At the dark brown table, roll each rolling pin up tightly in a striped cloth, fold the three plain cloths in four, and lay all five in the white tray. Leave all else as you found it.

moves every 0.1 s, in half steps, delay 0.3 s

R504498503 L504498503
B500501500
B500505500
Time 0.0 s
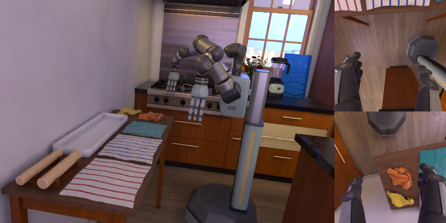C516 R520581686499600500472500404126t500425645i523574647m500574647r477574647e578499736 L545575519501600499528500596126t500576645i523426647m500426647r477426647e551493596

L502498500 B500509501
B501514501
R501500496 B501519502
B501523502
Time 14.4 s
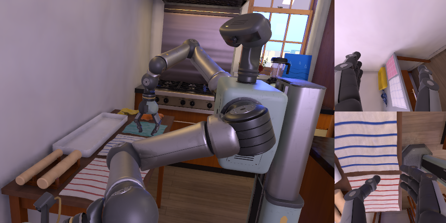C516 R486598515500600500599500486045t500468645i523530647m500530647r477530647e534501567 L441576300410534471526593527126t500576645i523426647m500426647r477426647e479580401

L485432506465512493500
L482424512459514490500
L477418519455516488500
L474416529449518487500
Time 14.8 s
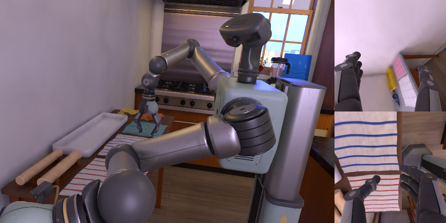C516 R486598515500600500599500486045t500468645i523530647m500530647r477530647e534501567 L438565300410531470531595507126t500576645i523426647m500426647r477426647e479582397

L470416540444518484500e510524471
L467420552442520482500e512528467
L463426566438522480500e510522467
L461436578434524477500e512518467
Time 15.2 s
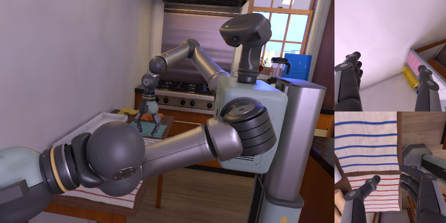C516 R486598515500600500599500486045t500468645i523530647m500530647r477530647e534501567 L432548305409529471538587469126t500576645i523426647m500426647r477426647e480585391

L458450589431524473500
L457464595431524473500
L458480603429526470500e514518472
L460494602429524470500e517520462
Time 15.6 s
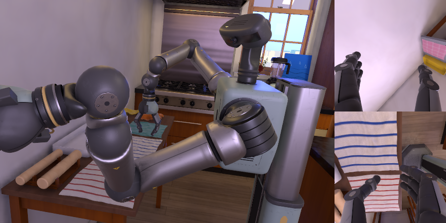C516 R486598515500600500599500486045t500468645i523530647m500530647r477530647e534501567 L424533321410531471542554427126t500576645i523426647m500426647r477426647e483590383

L462502590431520473500e521520448
L463514578434518477500e524516439
L466530574437520475500e529516437
L468550570439520474500e530514439
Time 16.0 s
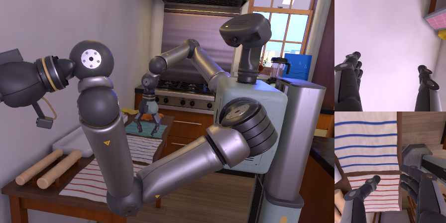C516 R486598515500600500599500486045t500468645i523530647m500530647r477530647e534501567 L414531343412535468534498406126t500576645i523426647m500426647r477426647e486594373

L471566567441520474500e530510441
L476578559445518472500e531508446
L481588550449518471500e529504449
L488592541455516472500e528502455
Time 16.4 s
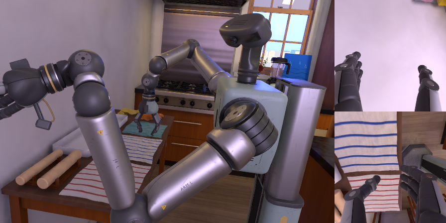C516 R486598515500600500599500486045t500468645i523530647m500530647r477530647e534501567 L407540359414535463515448416126t500576645i523426647m500426647r477426647e493597359

L496592532461514475500e525502461
L501586524465514477500e523500465
L504580517471512478500e520500470
L507568511476510481500
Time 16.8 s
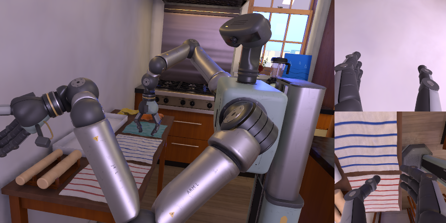C516 R486598515500600500599500486045t500468645i523530647m500530647r477530647e534501567 L403560370417538459492419441126t500576645i523426647m500426647r477426647e499598348

L507556507480508485500
L508538503485506490500
L506522501493502493500
L504510501
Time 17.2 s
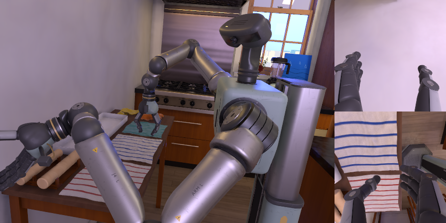C516 R486598515500600500599500486045t500468645i523530647m500530647r477530647e534501567 L404577373419541457475411461126t500576645i523426647m500426647r477426647e503597342

hold
L502498500500500500500
hold
hold
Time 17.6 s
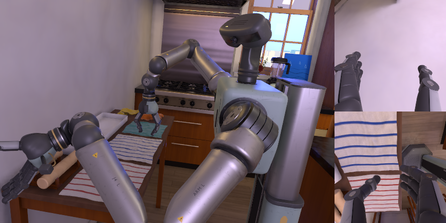C516 R486598515500600500599500486045t500468645i523530647m500530647r477530647e534501567 L404582373420542456471410466126t500576645i523426647m500426647r477426647e504598342

L499496504500502500500
L494494513500506502500
L484492530501510504500
L471488549501516504500
L463484568503524504500
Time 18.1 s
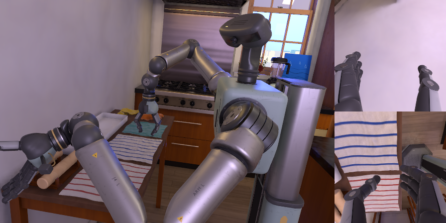C516 R486598515500600500599500486045t500468645i523530647m500530647r477530647e534501567 L404582374419542458471410467126t500576645i523426647m500426647r477426647e504597342

L458484585505530505500
L456484599505536505500e458458515
L459484610504540503500e452444514
L467488613504542499500e455442516
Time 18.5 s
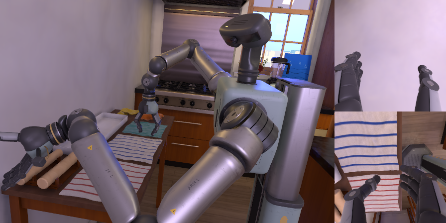C516 R486598515500600500599500486045t500468645i523530647m500530647r477530647e534501567 L395579389412540473468410470126t500576645i523426647m500426647r477426647e498593345

L476494616505542493500e455440518
L485500609506542489500e459432521
L495506596504538482500e461428517
L504510579503534478500e465424518
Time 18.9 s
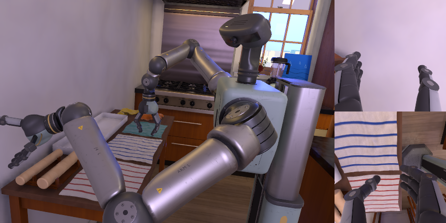C516 R486598515500600500599500486045t500468645i523530647m500530647r477530647e534501567 L387578414409541501459411478126t500576645i523426647m500426647r477426647e488581348

L510510560499528474500e469426520
L515512538498522471500e475424521
L519512521498516469500e480426513
L520510505498508469500e484432514
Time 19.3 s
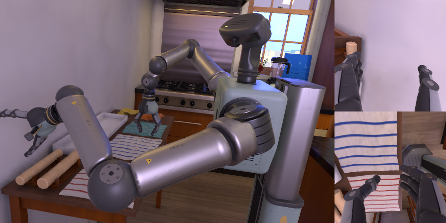C516 R486598515500600500599500486045t500468645i523530647m500530647r477530647e534501567 L388580432419555523442419488126t500576645i523426647m500426647r477426647e480565352

L521504495498504471500e488438513
L520500489497502475500e492446511
L516498484497498479500e494456513
L512496487498498486500e497468510
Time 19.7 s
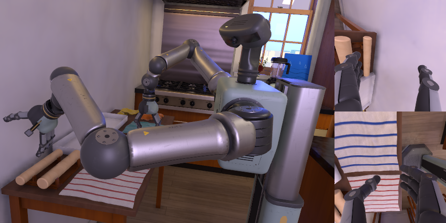C516 R486598515500600500599500486045t500468645i523530647m500530647r477530647e534501567 L392583435435571527425434495126t500576645i523426647m500426647r477426647e477550355

L509496491499498490500e499478506
L507498495e499490504
L504500497e497504506
Le497504506
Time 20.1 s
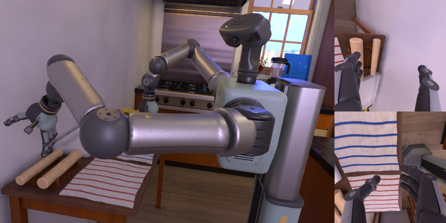C516 R486598515500600500599500486045t500468645i523530647m500530647r477530647e534501567 L394583432444579526418443494126t500576645i523426647m500426647r477426647e477542356

hold
hold
L508498515495502495500t500497500i500503500m500503500r500503500e495480520
L514502530491504491500t500493500i500507500m500507500r500507500e489464539
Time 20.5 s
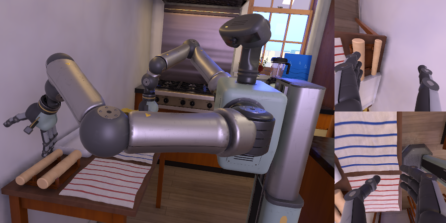C516 R486598515500600500599500486045t500468645i523530647m500530647r477530647e534502567 L395583431444579525417444494126t500576645i523426647m500426647r477426647e477542356

L517504539489506490500t500490500i500510500m500510500r500510500e488462547
L517510537489506490500t500489500i500510500m500510500r500510500e490466547
L516512534489504488500t500490500i500510500m500510500r500510500e491464553
L518514533489504488500t500492500i500510500m500510500r500510500e493468554
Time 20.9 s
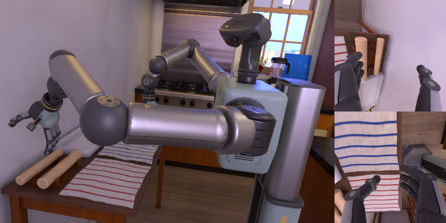C516 R486598515500600500599500486045t500468645i523530647m500530647r477530647e534501567 L397584437449583522415448499119t500569645i523433647m500433647r477433647e475536362

L518516533491504489500t500494500i500511500m500511500r500511500e495472550
L518518533491504489500t500494500i500511500m500511500r500511500e495476554
L516520530491502489500t500494500i500511500m500511500r500511500e496478558
L516522530491502489500t500493499i500504500m500504500r500504500e498480558
